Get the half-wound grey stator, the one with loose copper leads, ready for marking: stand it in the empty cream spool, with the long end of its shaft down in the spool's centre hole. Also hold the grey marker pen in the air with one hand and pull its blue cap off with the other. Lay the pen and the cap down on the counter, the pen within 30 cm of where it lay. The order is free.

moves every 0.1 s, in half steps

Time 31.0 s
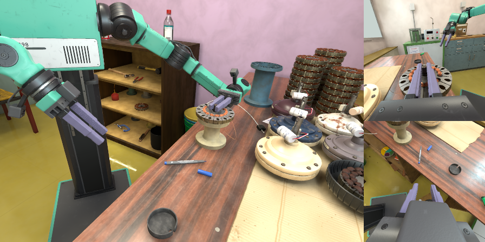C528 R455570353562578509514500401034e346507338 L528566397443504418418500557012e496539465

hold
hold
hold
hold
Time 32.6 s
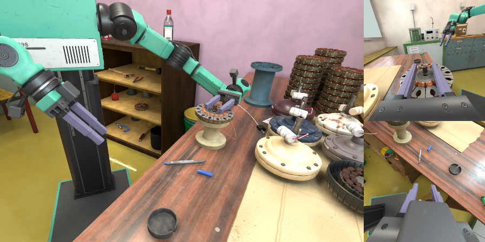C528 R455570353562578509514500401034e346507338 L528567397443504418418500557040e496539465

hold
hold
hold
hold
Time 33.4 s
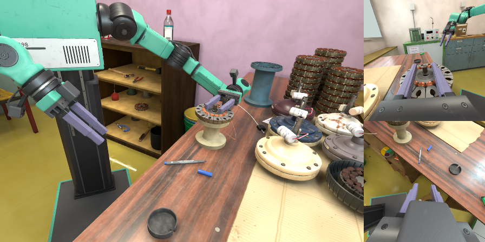C528 R455570353562578509514500401034e346507338 L528567398443504418418500557040e496539465

L502488508
L507476514
L512466522
L516456527
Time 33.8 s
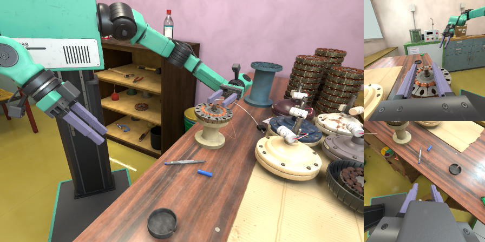C528 R455570353562578509514500401034e346507338 L531561401443504418418500557040e497537466

L518452531
L516454530
L512462525
L508472517
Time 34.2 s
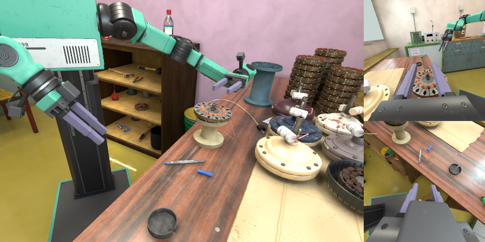C528 R455570353562578509514500401034e346507338 L535553407443504418418500557040e498533467

L503482509
L499490504
hold
hold
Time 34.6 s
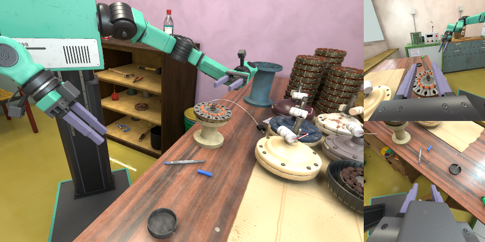C528 R455570353562578509514500401034e346507338 L535551408443504418418500557040e499532467

hold
hold
hold
hold
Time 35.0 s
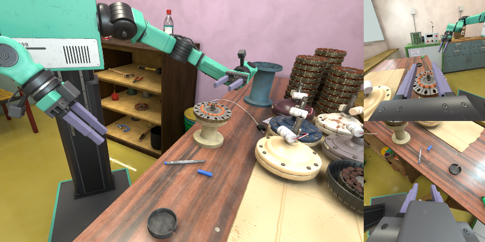C528 R455570353562578509514500401034e346507338 L535551408443504418418500557040e499532467

hold
hold
hold
hold
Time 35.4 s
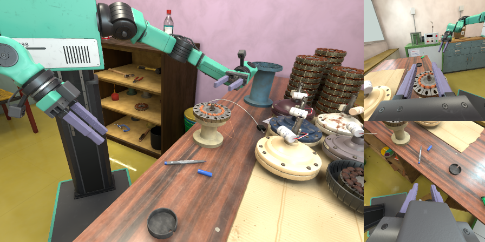C528 R455570353562578509514500401034e346507338 L535551408443504418418500557040e499532467

hold
hold
hold
hold
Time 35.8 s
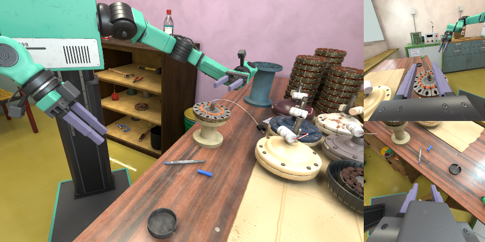C528 R455570353562578509514500401034e346507338 L535551408443504418418500557040e499532467

hold
hold
hold
hold
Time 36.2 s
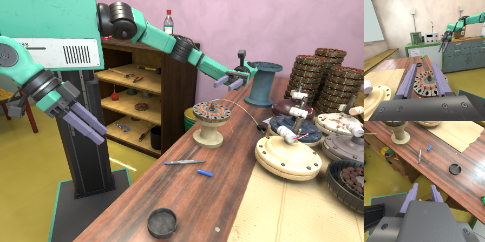C528 R455570353562578509514500401034e346507338 L535551408443504418418500557040e499532467

hold
hold
hold
hold
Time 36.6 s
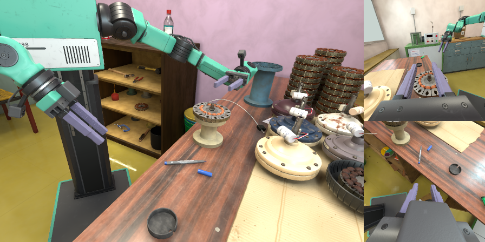C528 R455570353562578509514500401034e346507338 L535551408443504418418500557040e499532467

hold
hold
hold
hold
hold
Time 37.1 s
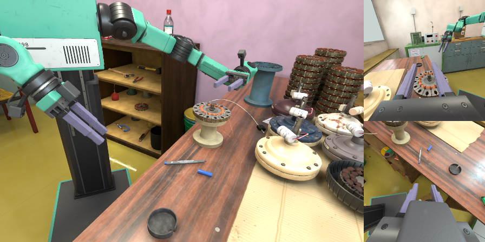C528 R455570353562578509514500401034e346507338 L535551408443504418418500557040e499532467

hold
hold
hold
hold
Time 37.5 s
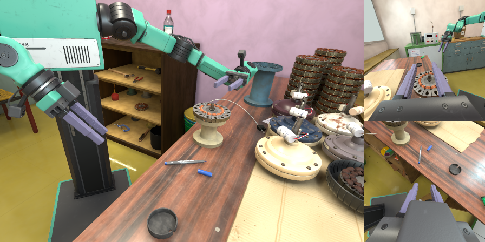C528 R455570353562578509514500401034e346507338 L535551408443504418418500557040e499532467

hold
hold
hold
hold
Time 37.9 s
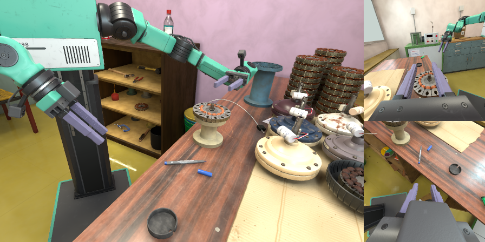C528 R455570353562578509514500401034e346507338 L535551408443504418418500557040e499532467

hold
hold
hold
hold
hold
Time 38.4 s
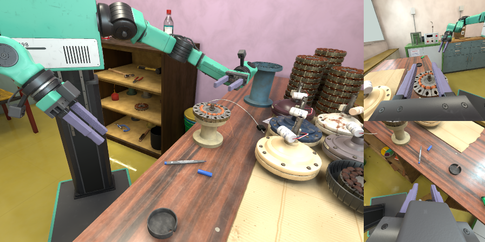C528 R455570353562578509514500401034e346507338 L535551408443504418418500557040e499532467

hold
hold
hold
hold
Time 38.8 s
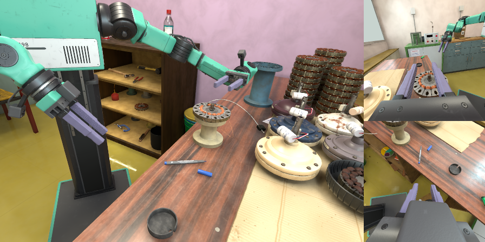C528 R455570353562578509514500401034e346507338 L535551408443504418418500557040e499532467

hold
hold
hold
hold
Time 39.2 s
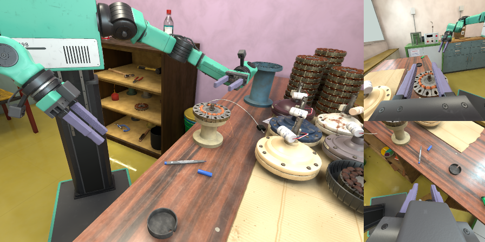C528 R455570353562578509514500401034e346507338 L535551408443504418418500557040e499532467

hold
hold
hold
hold
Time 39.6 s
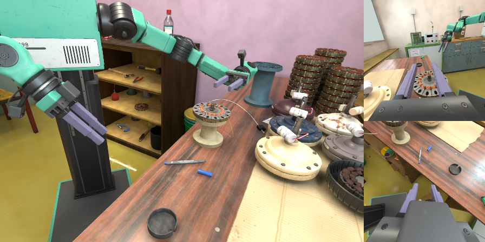C528 R455570353562578509514500401034e346507338 L535551408443504418418500557040e499532467

hold
hold
hold
hold
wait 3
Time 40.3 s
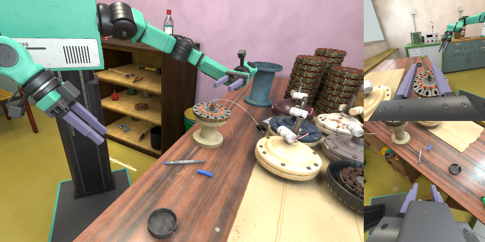C528 R455570353562578509514500401034e346507338 L535551408443504418418500557040e499532467

hold
hold
hold
hold
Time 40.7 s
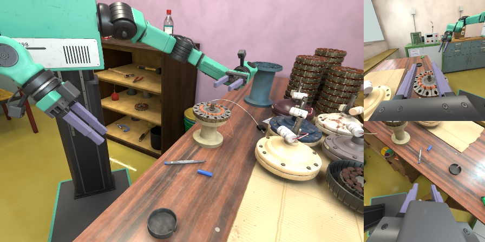C528 R455570353562578509514500401034e346507338 L535551408443504418418500557040e499532467

hold
hold
hold
hold
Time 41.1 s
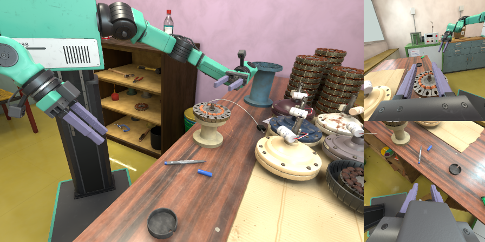C528 R455570353562578509514500401034e346507338 L535551408443504418418500557040e499532467

hold
hold
hold
hold
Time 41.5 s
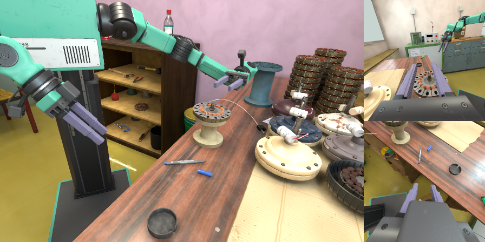C528 R455570353562578509514500401034e346507338 L535551408443504418418500557040e499532467

hold
hold
hold
hold
